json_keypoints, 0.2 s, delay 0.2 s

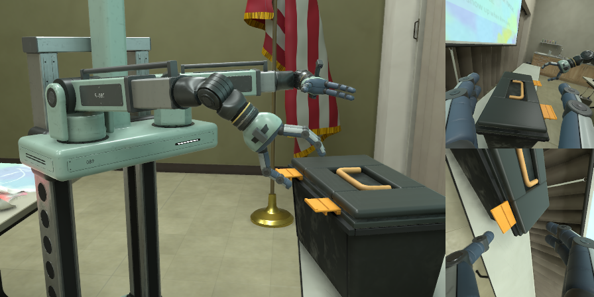R 732 -19 318, 58 49 -65, 56 34 76, 86, tips 0 -52 145, 12 51 147, -12 51 147. L 531 386 430, 81 -58 -7, -57 -81 11, 126, tips 0 75 145, 12 -74 147, -12 -74 147. Camera 1283 -800 578, -69 68 -23, 70 71 -1
{"right": {"points": [662.6, -78.5, 395.6, 702.3, -37.3, 277.5, 761.8, -1.5, 357.8], "thumb": [0.0, -52.3, 145.5], "index": [11.5, 50.9, 146.7], "middle": [-11.5, 50.9, 146.7]}, "left": {"points": [433.1, 455.2, 438.0, 488.8, 326.3, 437.9, 572.2, 445.1, 421.4], "thumb": [0.0, 75.2, 145.4], "index": [11.5, -74.1, 146.5], "middle": [-11.5, -74.1, 146.5]}}

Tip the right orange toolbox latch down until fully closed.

{"right": {"points": [696.8, -7.7, 381.6, 746.5, 5.8, 260.9, 792.8, 68.0, 333.7], "thumb": [0.0, -52.3, 145.3], "index": [11.5, 51.3, 146.7], "middle": [-11.5, 51.3, 146.7]}, "left": {"points": [433.1, 455.4, 437.9, 488.8, 326.4, 437.8, 572.3, 445.3, 421.4]}}
